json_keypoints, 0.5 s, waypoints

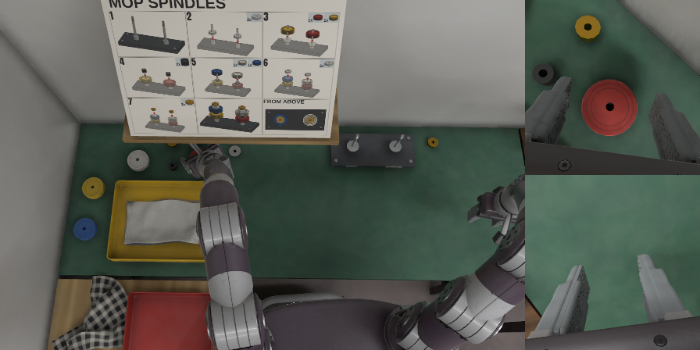R 318 -419 132, -1 0 -100, 26 96 0, 49. L 579 293 47, 53 30 -80, 49 -87 0, 77. Base. Camera 79 144 1287, 32 -2 -95, -8 -100 -1
{"right": {"points": [319.1, -419.2, 251.7, 309.1, -452.4, 131.7, 327.4, -385.5, 131.7]}, "left": {"points": [515.6, 256.8, 142.5, 602.5, 250.7, 46.8, 554.8, 335.2, 47.3]}, "base": [0.0, 0.0, 0.000]}

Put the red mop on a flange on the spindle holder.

{"right": {"points": [319.2, -419.5, 251.6, 309.2, -452.5, 131.6, 327.5, -385.7, 131.6]}, "left": {"points": [515.0, 257.2, 117.0, 601.9, 251.1, 21.3, 554.2, 335.6, 21.7]}, "base": [0.0, -0.1, 0.000]}
